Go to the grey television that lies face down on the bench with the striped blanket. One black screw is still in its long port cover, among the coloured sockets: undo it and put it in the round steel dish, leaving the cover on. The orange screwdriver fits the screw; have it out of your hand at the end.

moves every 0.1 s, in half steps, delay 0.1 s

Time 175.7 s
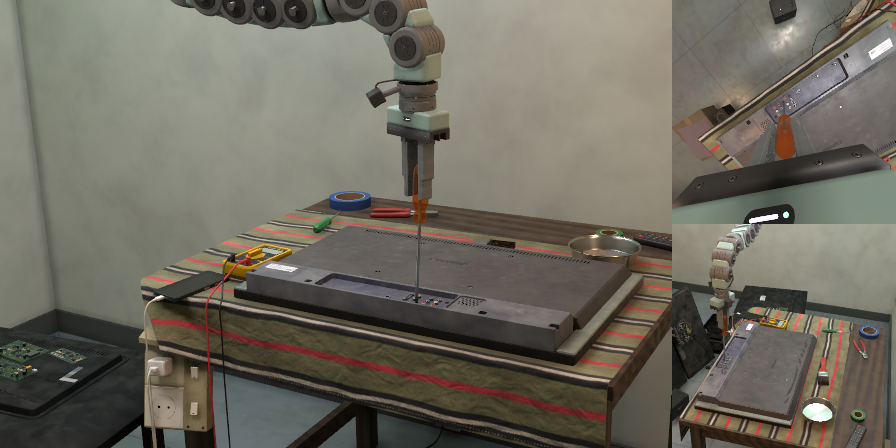C517 R531613653500600501441499581025e486530683

hold
R500504500500500500505
hold
hold
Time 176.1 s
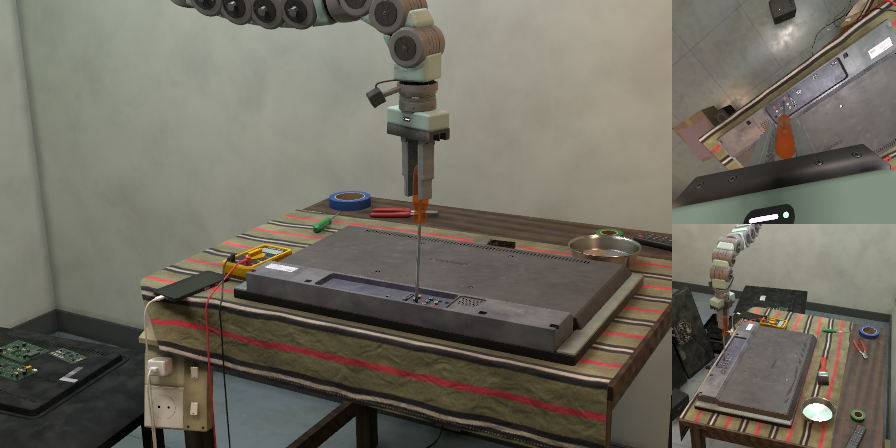C517 R531613653499600501441499581025e486529683

hold
hold
hold
R498506500
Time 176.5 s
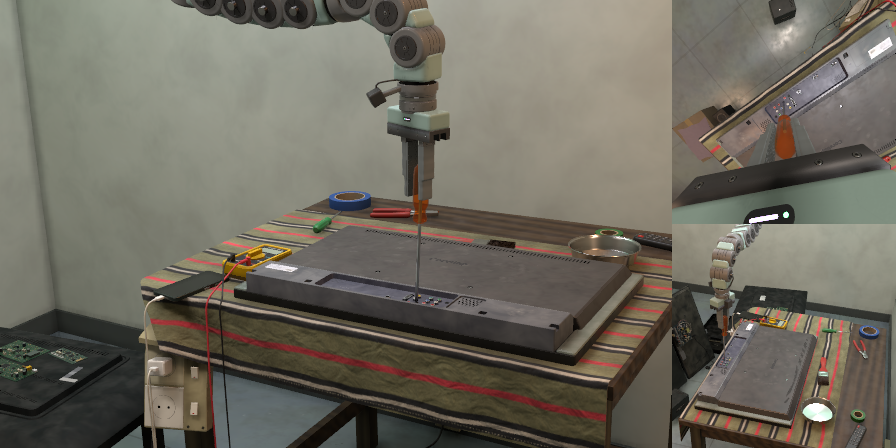C517 R531613653499600501441499581025e486529683

R498510500
hold
R498510502
hold
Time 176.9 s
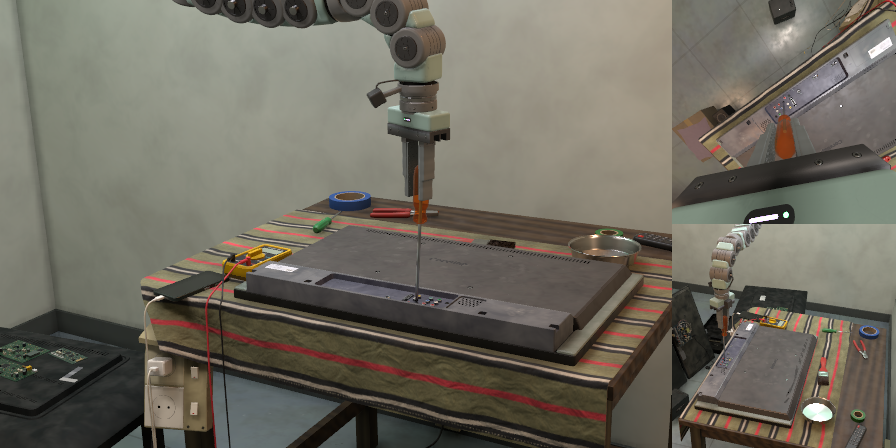C517 R531613653499600501441499581025e486529682

hold
R496508502500500500490
R496506502
R498506502
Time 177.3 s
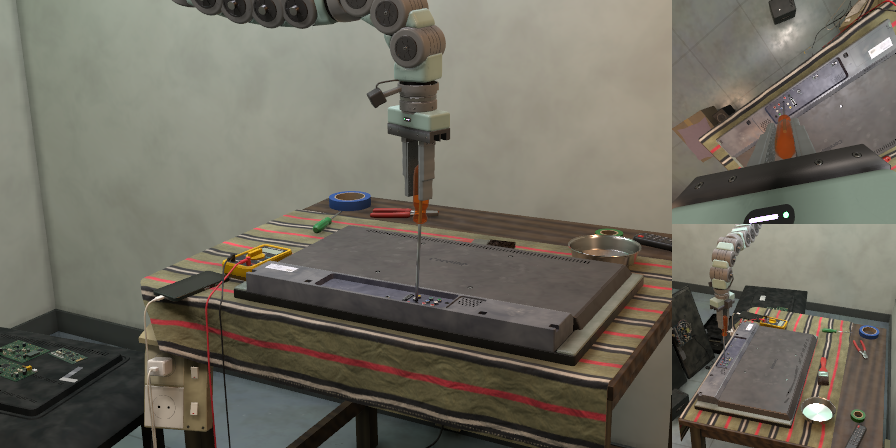C517 R531613653499600501441499581025e486529683

R498504502
hold
hold
hold
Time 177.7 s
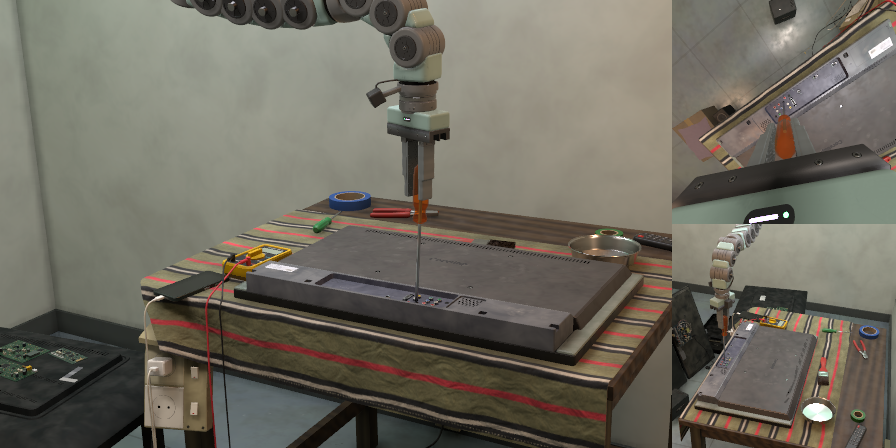C517 R531613653499600501441499581025e486529683

hold
hold
R498502500
hold
